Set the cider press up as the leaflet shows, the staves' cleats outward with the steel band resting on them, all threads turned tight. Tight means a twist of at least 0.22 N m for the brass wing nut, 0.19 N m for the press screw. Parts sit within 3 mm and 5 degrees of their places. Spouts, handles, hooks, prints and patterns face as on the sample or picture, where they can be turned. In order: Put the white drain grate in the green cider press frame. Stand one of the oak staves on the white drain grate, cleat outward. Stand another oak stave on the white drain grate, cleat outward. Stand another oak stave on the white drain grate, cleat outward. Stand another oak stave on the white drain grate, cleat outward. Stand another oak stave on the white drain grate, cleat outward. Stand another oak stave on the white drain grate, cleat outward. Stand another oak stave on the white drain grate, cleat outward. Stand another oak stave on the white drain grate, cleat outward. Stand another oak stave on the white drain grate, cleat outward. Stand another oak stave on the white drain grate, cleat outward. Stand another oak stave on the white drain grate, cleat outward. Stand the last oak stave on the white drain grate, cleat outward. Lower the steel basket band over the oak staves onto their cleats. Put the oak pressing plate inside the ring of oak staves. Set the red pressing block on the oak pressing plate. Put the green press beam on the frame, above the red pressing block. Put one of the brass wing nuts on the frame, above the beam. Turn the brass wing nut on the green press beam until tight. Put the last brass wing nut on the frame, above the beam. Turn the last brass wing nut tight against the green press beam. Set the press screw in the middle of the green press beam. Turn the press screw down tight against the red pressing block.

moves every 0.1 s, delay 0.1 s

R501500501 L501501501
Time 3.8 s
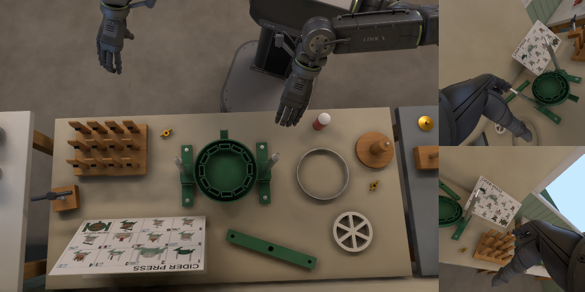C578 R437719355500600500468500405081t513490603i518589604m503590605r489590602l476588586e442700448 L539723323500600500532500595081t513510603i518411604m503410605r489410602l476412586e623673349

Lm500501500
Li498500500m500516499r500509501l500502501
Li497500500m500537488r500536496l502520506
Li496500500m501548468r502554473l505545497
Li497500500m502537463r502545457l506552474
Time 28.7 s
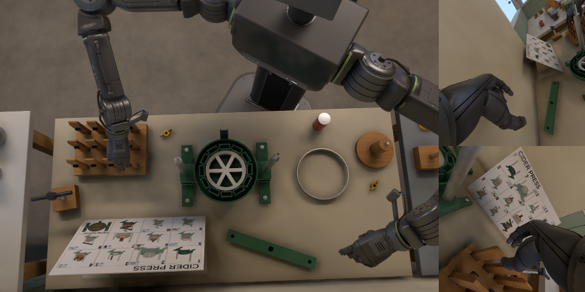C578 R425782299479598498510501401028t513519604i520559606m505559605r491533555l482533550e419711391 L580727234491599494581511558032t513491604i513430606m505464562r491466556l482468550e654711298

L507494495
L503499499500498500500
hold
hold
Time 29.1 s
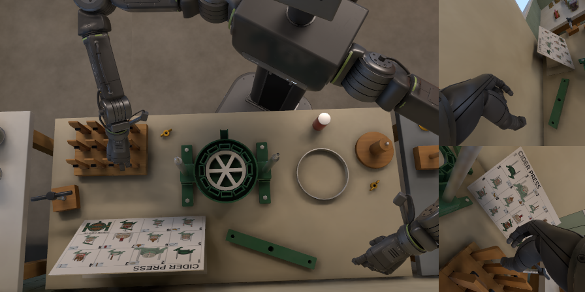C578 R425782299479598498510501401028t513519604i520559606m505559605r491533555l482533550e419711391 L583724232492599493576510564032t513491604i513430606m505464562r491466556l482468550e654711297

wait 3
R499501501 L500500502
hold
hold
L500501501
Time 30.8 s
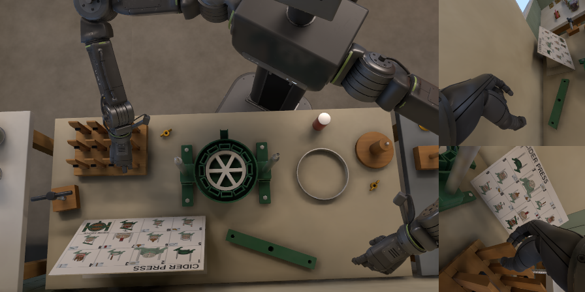C578 R424793299479598499510501401028t513519604i520559606m505559605r491533555l482533550e419716388 L583724233492599494576511564032t513491604i513430606m505464562r491466556l482468550e654711298

hold
hold
hold
Rt500504500i499498500m499498500
Rt501510498i499495499m499495498
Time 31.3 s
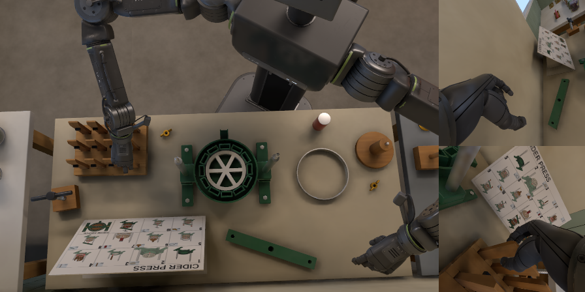C578 R424794299479598498510501401027t513520604i520559606m505559605r491533555l482533550e419716388 L583724233492599494576511564032t513491604i513430606m505464562r491466556l482468550e654711298

hold
Rt501509498i500495499m499495498
Rt501507499i500495499m499495498
Rt501506499i500495499
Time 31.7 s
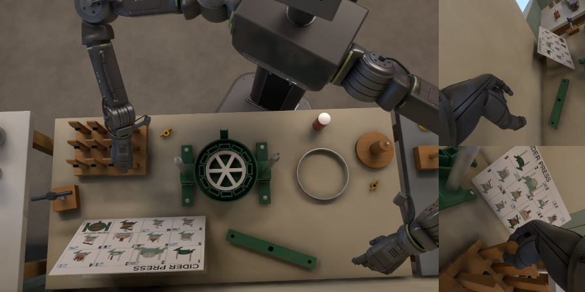C578 R424794299479598498510501401010t514530603i519553604m504553603r491533555l482533550e419716388 L583724233492599494576511564032t513491604i513430606m505464562r491466556l482468550e654711298

Rt501506499i499495499m500496498
Rt500507498m500496498
Rt499508498m500496498
Rt499509497
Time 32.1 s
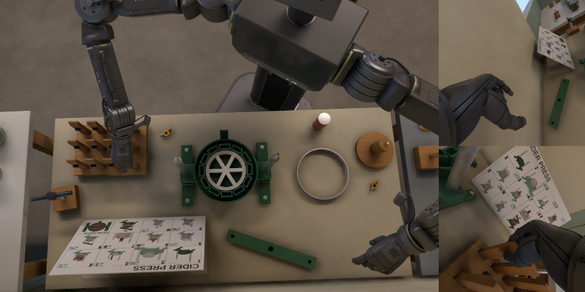C578 R424794299479598498510501401008t514532603i518552605m503551602r491533555l482533550e419716388 L583724233492599494576511564032t513491604i513430606m505464562r491466556l482468550e654711298

Ri500496498
Rt500508497i500495498
hold
hold
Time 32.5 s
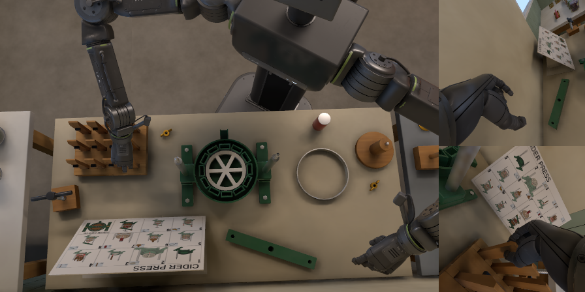C578 R424794299479598498510501401007t513532603i519552604m503551602r491533555l482533550e419716388 L583724233492599494576510564032t513491604i513430606m505464562r491466556l482468550e654711298

R501488500
R501475500
R502462499
R506456497
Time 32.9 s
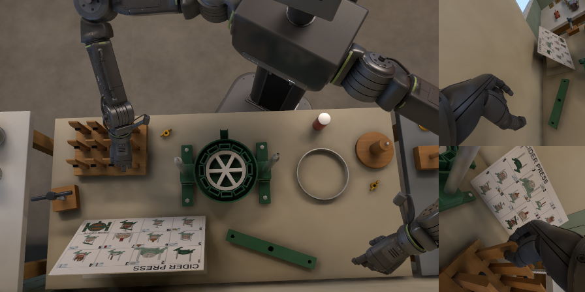C578 R424788299479598498510501401007t513532603i519552604m503551602r491533555l482533550e419714389 L583724233492599494576510564032t513491604i513430606m505464562r491466556l482468550e654711298

R519450488e499482496
R532447478e498480483
R546445468e500478467
R555447462
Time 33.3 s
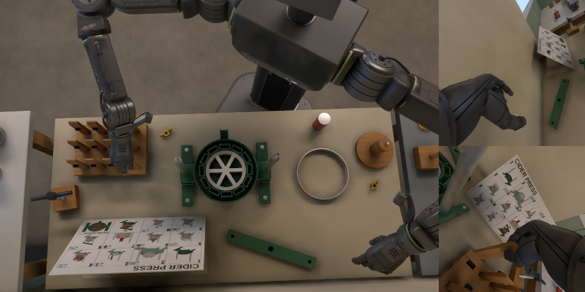C578 R433771293479598498510500401007t513532603i519552604m503551602r491533555l482533550e419708386 L583724233492599493576511564032t513491604i513430606m505464562r491466556l482468550e655711298

R561450460
R566455460
R571462462500499500500e515479437
R577470466e521480434
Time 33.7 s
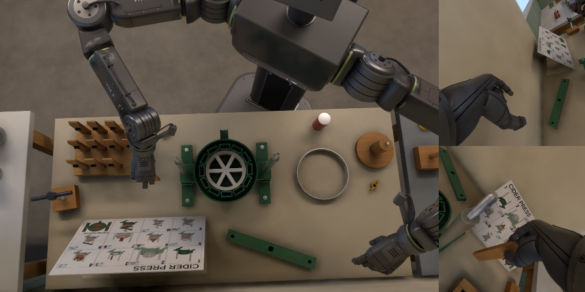C578 R454756280479598499510501401007t513532603i519552604m503551602r491533555l482533550e422702368 L583724233492599493576510564032t513491604i513430606m505464562r491466556l482468550e654711298

R583483474e526486434
R586496482e531493435
R588510490e534500438
R585521497e542496439
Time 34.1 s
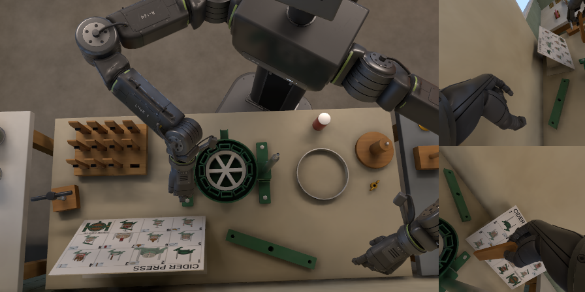C578 R481752273479598499511501401007t513532603i519552604m503551602r491533555l482533550e431698346 L583725232492599494576510564032t513491604i513430606m505464562r491466556l482468550e655711298

R575528501e540497448
R561532503499499500500e540494456
R539533503e529500470
R520531503
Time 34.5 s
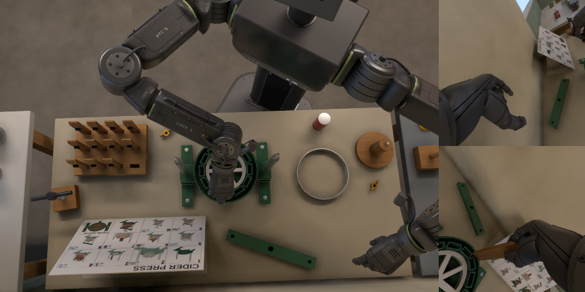C578 R502762273478598498511501401007t513532603i519552604m503551602r491533555l482533550e444697331 L583725232492599494576510564032t513491604i513430606m505464562r491466556l482468550e655711298

R507522502
hold
hold
hold
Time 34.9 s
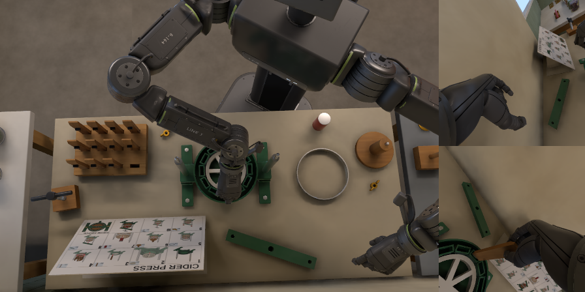C578 R504767273479598498512500401007t513532603i519552604m503551602r491533555l482533550e446700329 L583725232492599494576511564032t513491604i513430606m505464562r491466556l482468550e655711298

hold
hold
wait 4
R499502502500501500500
R499504502500502500500
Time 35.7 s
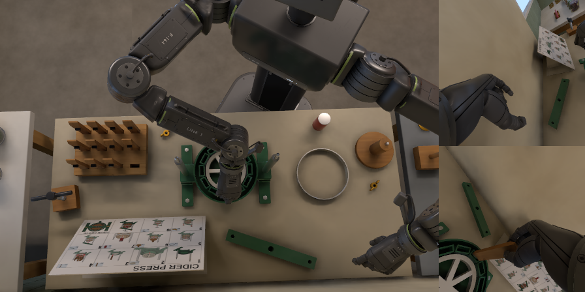C578 R504767273479598498512500401007t513532603i519552604m503551602r491533555l482533550e446700329 L583725232492599494576511564032t513491604i513430606m505464562r491466556l482468550e655711298

R500509502
R500514502
R500518502
R500519502
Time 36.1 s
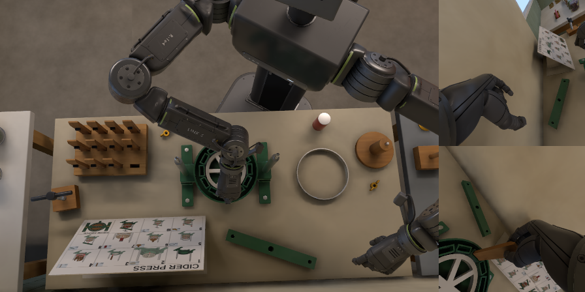C578 R504770273479598499510501400007t513532603i519552604m503551602r491533555l482533550e446702328 L583725232492599494576511564032t513491604i513430606m505464562r491466556l482468550e655711298

R500518501
R500517502
R500512501
hold
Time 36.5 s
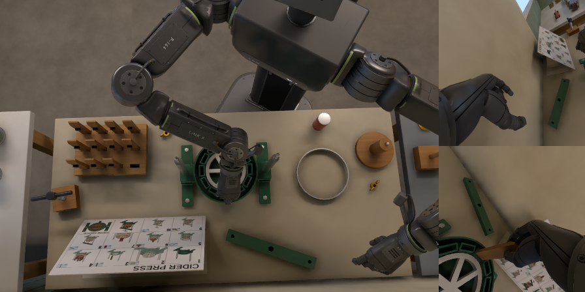C578 R504776273479598499510501400007t513532603i519552604m503551602r491533555l482533550e447706328 L583725232492599494576511564032t513491604i513430606m505464562r491466556l482468550e655711298

hold
hold
Rt500506498i500496499m500497499
R499499501t500502500i500499500m500499500
R499489502t500499500i500501500m500501500e498488502
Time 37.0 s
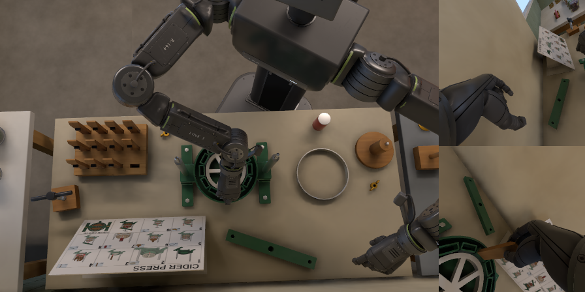C578 R504777273479598498510500400008t513531603i519552604m503551602r491533555l482533550e447707328 L583725233492599494576511564032t513491604i513430606m505464562r491466556l482468550e655711298

R499476502t500499500i500501500e498481503
R499462501t500498500i500502500m500502500e497473505
R499451502t500498500i500503500m500503500e496467508
R494439504t500497500i500504500m500503500e494454515
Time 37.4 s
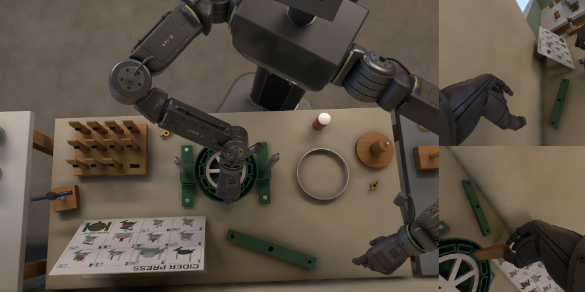C578 R504766273479598498510500400012t513529603i519554604m503553602r491533555l482533550e446699329 L583725232492599494576511564032t513491604i513430606m505464562r491466556l482468550e655711298

R487429506t500492501m501504502e493442524
R475426511t500492501i501503501e485443537
R462429516t500493501i501502501m502503503e477454548
R447442523i501502501m501502502e467471560
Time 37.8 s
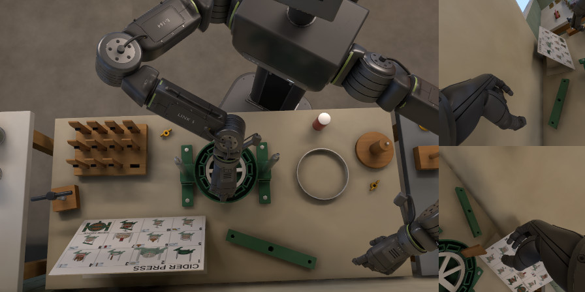C578 R497744276479598498510500400024t513522604i520558605m504557604r491533555l482533550e441682339 L583725232492599494576511564032t513491604i513430606m505464562r491466556l482468550e655711298

R434457527t500498500m501502501e462487568
R425475531e460503574
R421491534t500499500
R421507537
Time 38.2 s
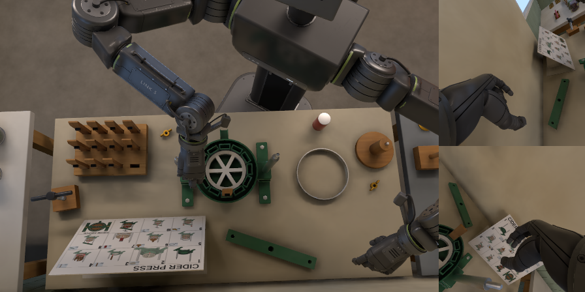C578 R475732284479598498510500401027t513520604i520559605m505559605r491533555l482533550e428681362 L583725233492599494576511564032t513491604i513430606m505464562r491466556l482468550e655711298

R423520539
R428533540
R434544540
R440553540
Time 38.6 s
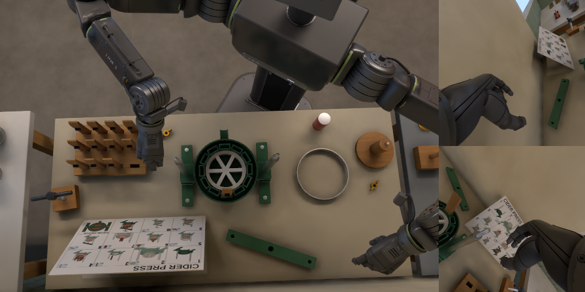C578 R451741296479598498510500401028t513519604i520559605m505559605r491533555l482533550e420693385 L583724233492599494576511564032t513491604i513430606m505464562r491466556l482468550e655711298

R446559539
R450563538
R454565537
R459565533
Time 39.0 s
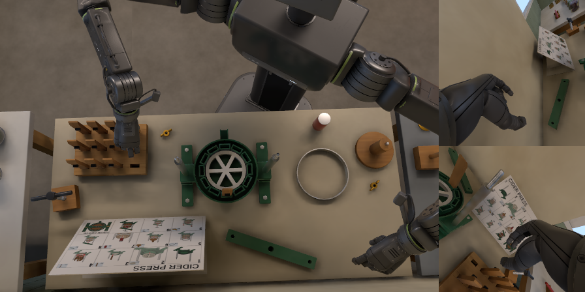C578 R433760307479598498510500401028t513519604i520559605m505559605r491533555l482533550e420704402 L583724233492599494576511564032t513491604i513430606m505464562r491466556l482468550e655711298

R466562528
R477553519
R488542511
R496527505
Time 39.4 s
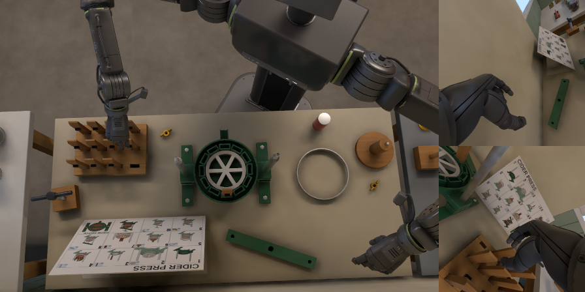C578 R424778314479598498510500401028t513519604i520559605m505559605r491533555l482533550e422709407 L583724233492599493576511564032t513491604i513430606m505464562r491466556l482468550e655711298

hold
R500506501
hold
hold
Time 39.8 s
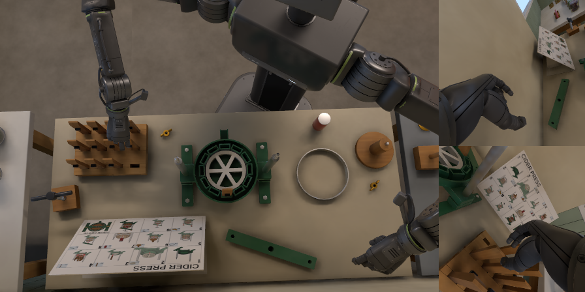C578 R424782315479598498510500400028t513519604i520559605m505559605r491533555l482533550e421710407 L583724233492599493576511564032t513491604i513430606m505464562r491466556l482468550e655711298

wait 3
R501500500
hold
hold
R501509500e498498496
R501517500e498500492
R501525500e497501489
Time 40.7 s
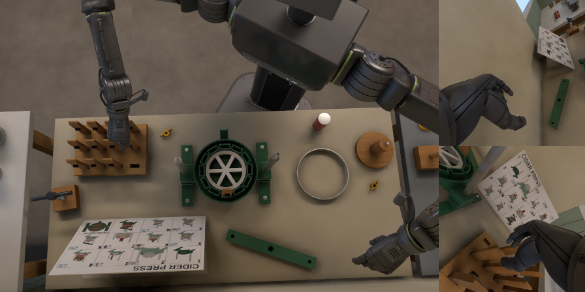C578 R424784314479598498510500400028t513519604i520559605m505559605r491533555l482533550e421710405 L583724233492599493576511564032t513491604i513430606m505464562r491466556l482468550e655711298

R500527500e498506488
R500527501e498506490
R501524501
R501517501
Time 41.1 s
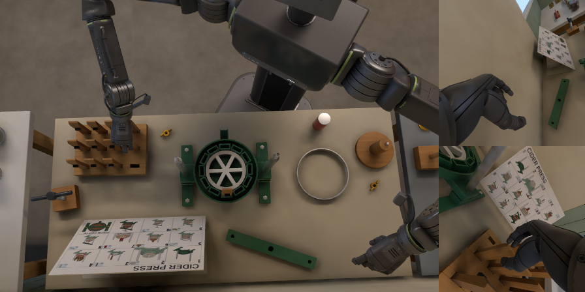C578 R424792314479598498510501400028t513519604i520559605m505559605r491533555l482533550e420712402 L583724233492599493576511564032t513491604i513430606m505464562r491466556l482468550e655711298

hold
hold
hold
hold
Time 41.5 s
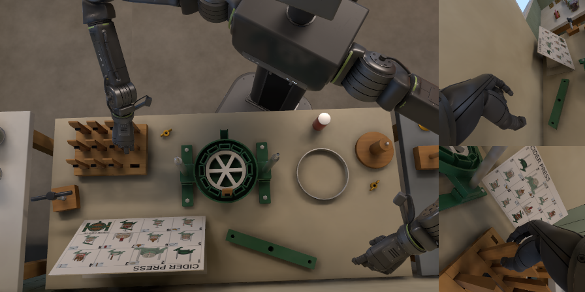C578 R424794314479598498510500400028t513519604i520559605m505559605r491533555l482533550e420712401 L583724233492599494576511564032t513491604i513430606m505464562r491466556l482468550e655711298

Rt500505500i498498500m499498500
Rt500507500i499495499m499495499
Rt501510498
Rt501510498i500495499m499495498
Rt501510498i500495499m499495498
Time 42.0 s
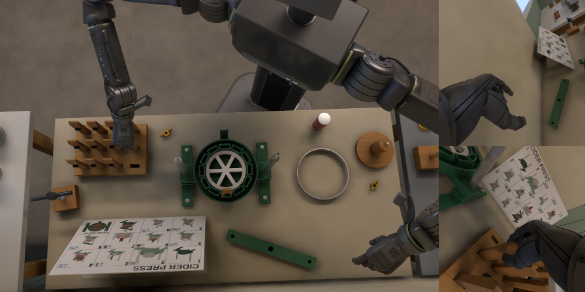C578 R424794314479598498510500400013t513529603i519554605m504554604r491533555l482533550e420712401 L583724233492599494576511564032t513491604i513430606m505464562r491466556l482468550e655711298

Rt501508498i499495499m499495498
Rt501508498i499495499m500496498
Rt501510497m500496498
Rm500496498
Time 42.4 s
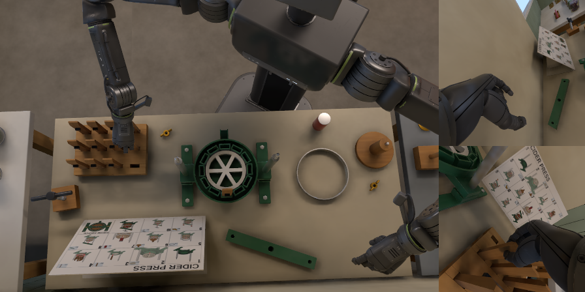C578 R424794314479598498510500400007t514532603i518552605m503552603r491533555l482533550e420712401 L583724233492599494576511564032t513491604i513430606m505464562r491466556l482468550e655711298

hold
R500501501i500495498
hold
hold
hold
